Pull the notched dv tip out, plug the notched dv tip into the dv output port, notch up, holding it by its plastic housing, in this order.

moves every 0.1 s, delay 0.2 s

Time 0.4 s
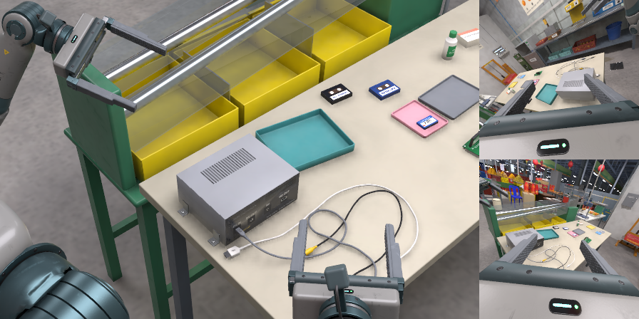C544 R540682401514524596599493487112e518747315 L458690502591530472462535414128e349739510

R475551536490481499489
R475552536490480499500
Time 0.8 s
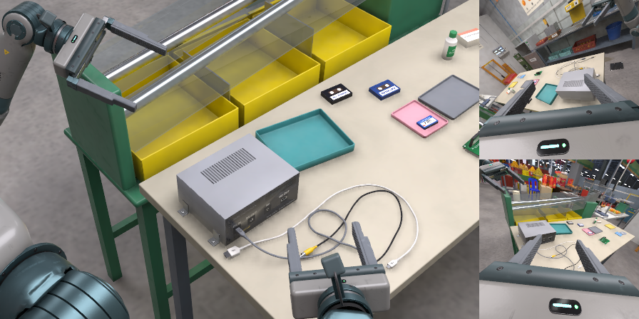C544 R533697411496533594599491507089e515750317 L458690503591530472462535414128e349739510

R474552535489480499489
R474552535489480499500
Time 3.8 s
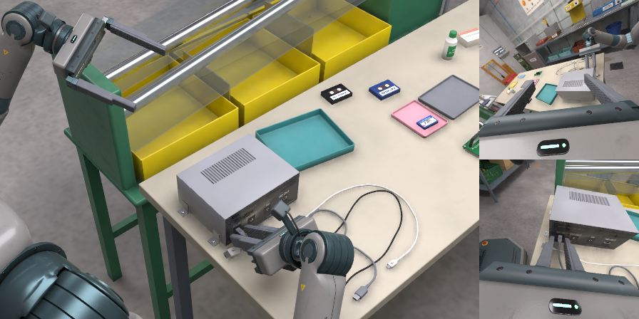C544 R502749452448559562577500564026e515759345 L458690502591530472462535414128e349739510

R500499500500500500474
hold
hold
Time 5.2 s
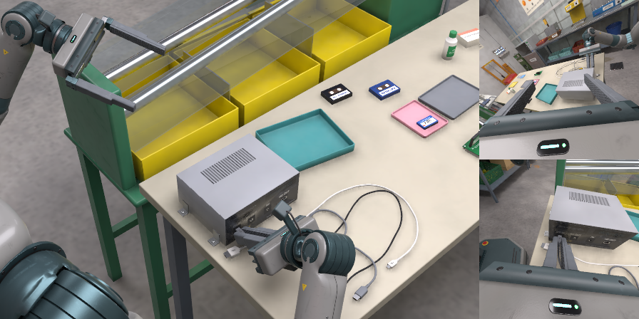C544 R502749451448558562576500564009e515759344 L458690503591530472462535414128e349739510

R511500503
R513500508
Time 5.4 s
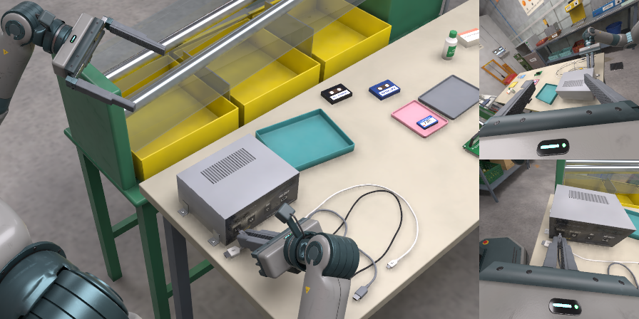C544 R504749449448559562577500564009e516758342 L458690503591530472462535414128e349739510

R513500511
R513499513
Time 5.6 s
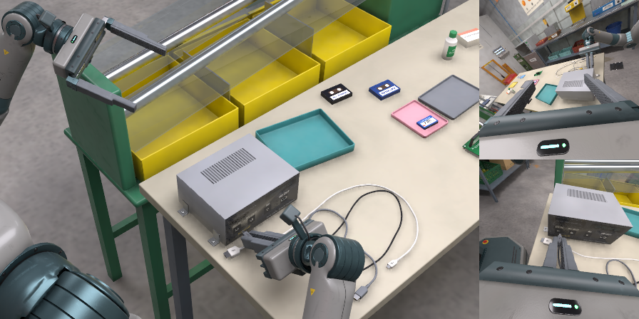C544 R506749449448558562577500564009e516758342 L458690502591530472462535414128e349739510

R510499512
R507499511
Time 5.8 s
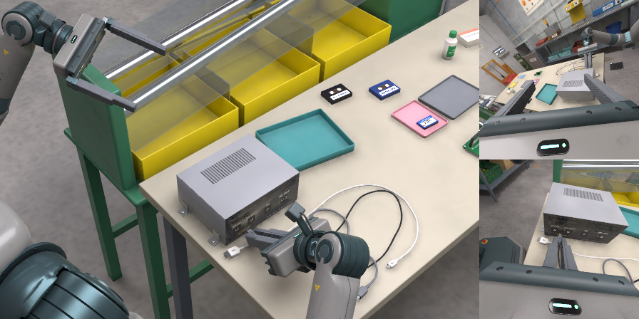C544 R508749451448559562577500564009e517757344 L458690503591530472462535414128e349739510

hold
R501499504
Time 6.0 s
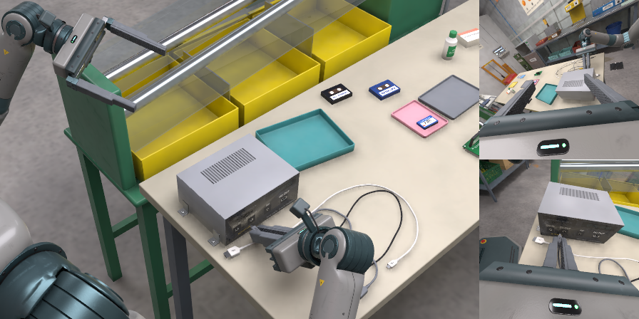C544 R510749453448559562577500564009e519756346 L458690502591530472462535414128e349739510

hold
hold
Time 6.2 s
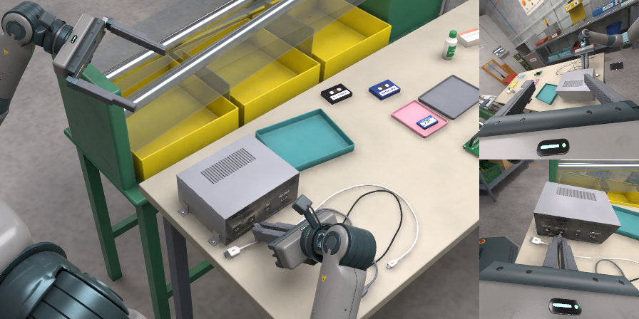C544 R511749455448559562577500564009e519756348 L458690502591530472462535414128e349739510

hold
hold
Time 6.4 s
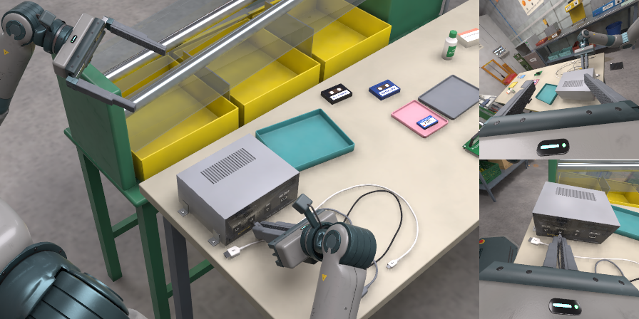C544 R511749455448559562577500564009e519756348 L458690502591530472462535414128e349739510

R498499500
R497499501e498502506
R496499503
R496498504
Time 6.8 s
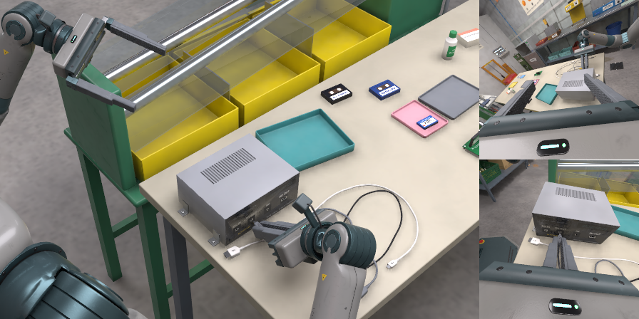C544 R511749456448559562577500564009e519756348 L458690502591530472462535414128e349739510

R495499504
R495499504
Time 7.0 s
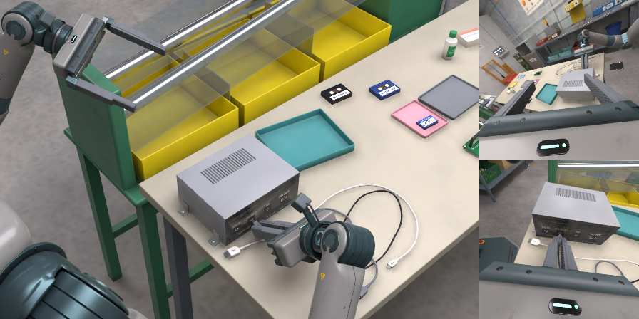C544 R511749456448559562577500564009e519757349 L458690502591530472462535414128e349739510

R495499505
R494499506
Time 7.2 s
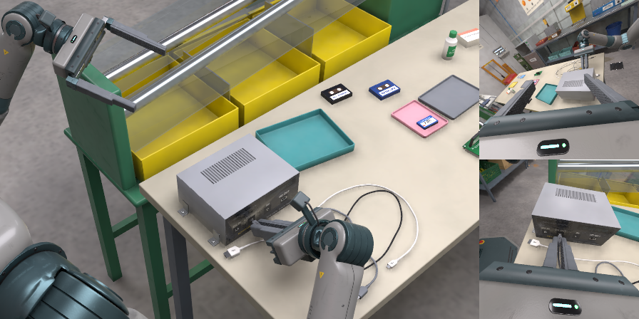C544 R510749457448559562577500564009e519757350 L458690502591530472462535414128e349739510

R493499507
R492499508
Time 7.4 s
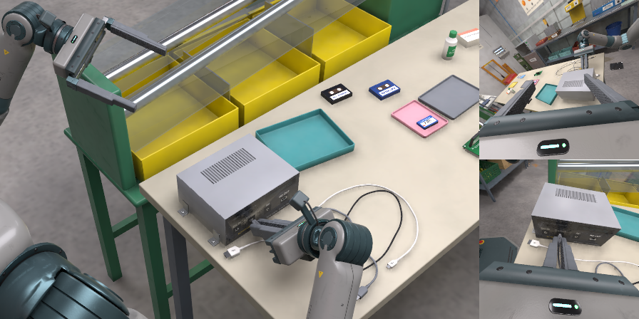C544 R510749457448559562577500564009e519757350 L458690502591530472462535414128e349739510

R492499508
R491499509
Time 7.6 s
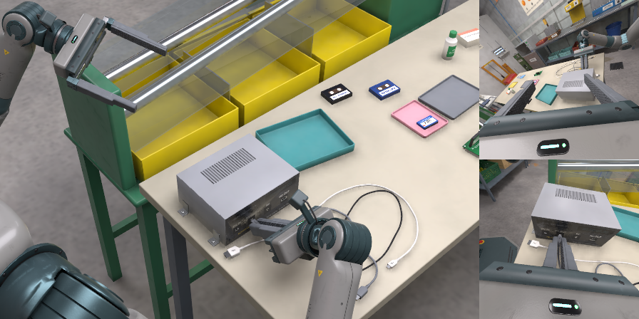C544 R510749457448559562577500564009e519757350 L458690502591530472462535414128e349739510

hold
R493499507
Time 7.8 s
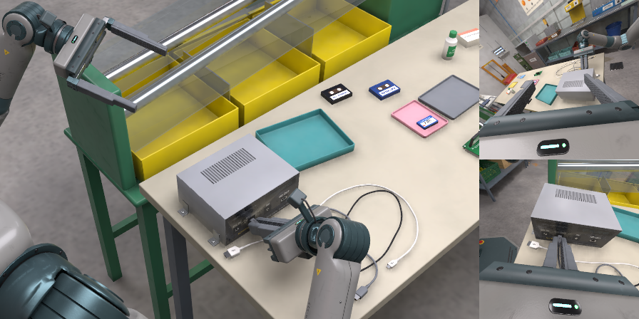C544 R509749458448559562577500564009e519757351 L458690502591530472462535414128e349739510

hold
hold
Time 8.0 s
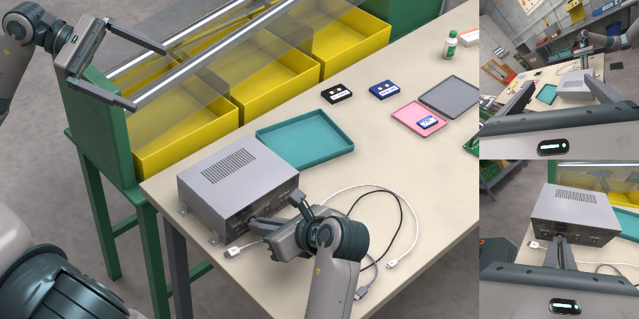C544 R509749458449560562577500564009e519757351 L459690502591530472462535414128e349739510

R496499504
R498499501
R500499498
